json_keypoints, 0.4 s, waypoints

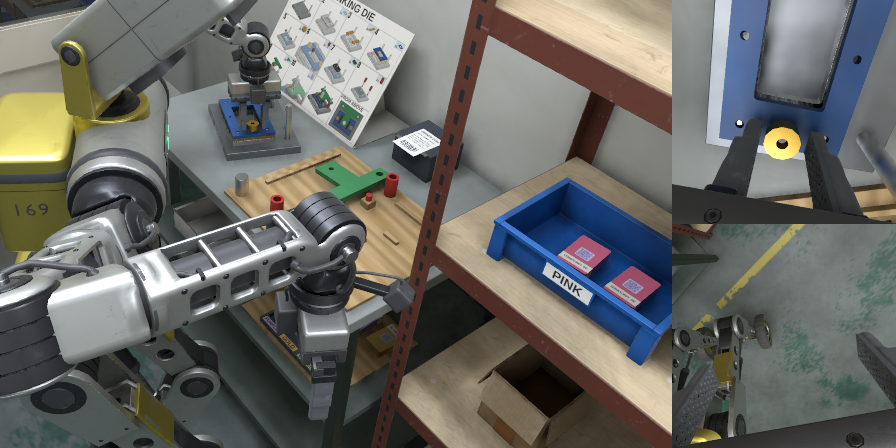R 275 -375 316, 0 0 -100, 0 -100 0, 110. L 284 523 67, 0 0 -100, 99 13 0, 36. Base. Camera 153 -895 985, 19 74 -65, 98 -16 10
{"right": {"points": [275.3, -375.3, 436.3, 275.3, -310.4, 316.3, 275.3, -440.4, 316.3]}, "left": {"points": [284.6, 523.1, 187.5, 312.0, 526.6, 67.4, 256.9, 519.2, 67.5]}, "base": [0.0, 0.0, 0.000]}

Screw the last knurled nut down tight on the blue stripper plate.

{"right": {"points": [275.3, -375.3, 436.5, 275.3, -310.3, 316.5, 275.3, -440.3, 316.5]}, "left": {"points": [284.2, 522.7, 187.3, 305.1, 541.1, 67.4, 263.2, 504.7, 67.3]}}
